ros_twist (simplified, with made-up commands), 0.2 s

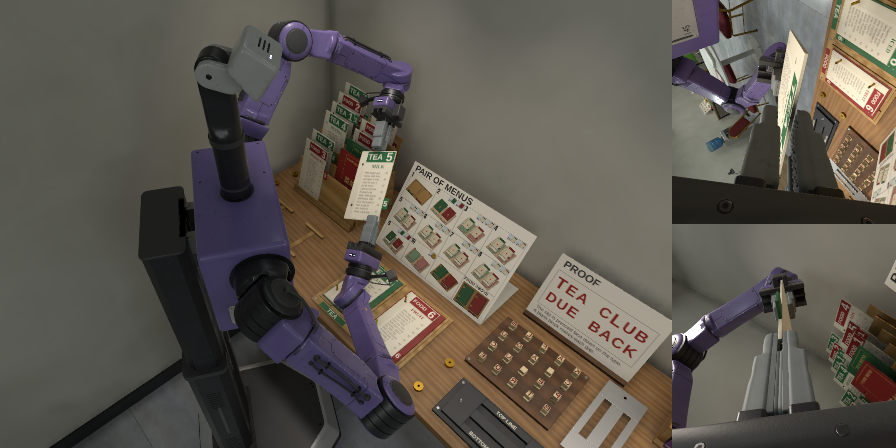R 375 68 292, 46 73 51, 62 15 -77, 2. L 443 250 391, -45 -72 -53, 64 16 -75, 13. Base. Camera 67 -757 1177, 17 68 -72, 97 -24 0

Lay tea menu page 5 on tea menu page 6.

right_twist: {linear: {x: -0.077, y: -0.097, z: -0.155}, angular: {x: -0.12, y: 0.49, z: -0.31}}
right_gripper: {position: 0.000}
left_twist: {linear: {x: 0.016, y: 0.101, z: 0.040}, angular: {x: 0.57, y: -0.08, z: -0.18}}
left_gripper: {position: 0.013}
cmd_vel: {linear: {x: 0.000, y: 0.000}, angular: {z: 0.00}}
